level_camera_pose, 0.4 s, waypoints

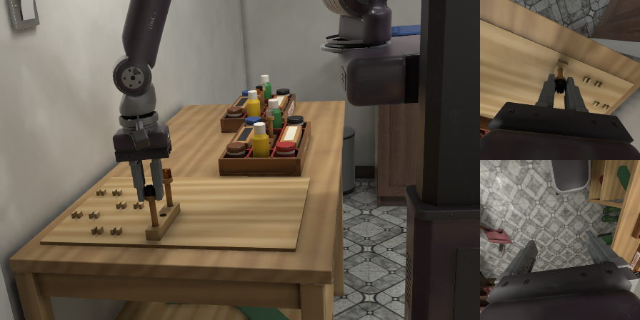R 575 126 1256, 0 100 0, -100 0 9, 94. L -197 383 945, 1 100 0, -100 1 0, 22. Base. Camera 480, -3 33 94, 100 8 0
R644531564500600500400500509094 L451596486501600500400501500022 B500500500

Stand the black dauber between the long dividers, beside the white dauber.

L453576491501600500400501500000
